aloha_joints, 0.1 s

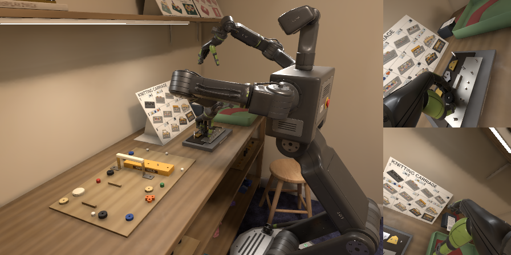R joints 112 36 -78 84 -102 92 -134, 563 -178 385, 0 0 -100, 100 0 0, 96, tips 15 -12 123, 21 106 124, 4 106 125, -13 107 122, -28 104 102. L joints 101 24 -120 114 47 -50 83, 448 9 54, 0 0 -100, -87 49 1, 29, tips 16 -25 124, 24 -68 125, 6 -70 126, -10 -40 60, -22 -41 54. Torso joints 381. Base. Camera -219 1031 574, 56 -74 -37, -80 -59 -1
[1.756, 0.421, -2.092, 1.997, 0.814, -0.873, 1.442, 0.30, 0.016, -0.025, 0.124, 0.024, -0.068, 0.125, 0.006, -0.070, 0.126, -0.010, -0.040, 0.060, -0.022, -0.041, 0.054, 1.962, 0.629, -1.357, 1.461, -1.782, 1.609, -2.335, 1.00, 0.015, -0.012, 0.123, 0.021, 0.106, 0.124, 0.004, 0.106, 0.125, -0.013, 0.107, 0.122, -0.028, 0.104, 0.102, 0.381, 0.000, 0.000, 0.000]

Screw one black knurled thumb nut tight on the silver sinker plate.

[1.713, 0.354, -2.035, 1.994, 0.820, -1.126, 1.712, 0.31, 0.016, -0.025, 0.124, 0.024, -0.069, 0.125, 0.006, -0.070, 0.126, -0.010, -0.041, 0.064, -0.021, -0.039, 0.058, 1.959, 0.632, -1.357, 1.466, -1.784, 1.606, -2.333, 1.00, 0.015, -0.012, 0.123, 0.021, 0.106, 0.124, 0.004, 0.106, 0.125, -0.013, 0.107, 0.122, -0.028, 0.104, 0.102, 0.383, 0.000, 0.000, 0.000]
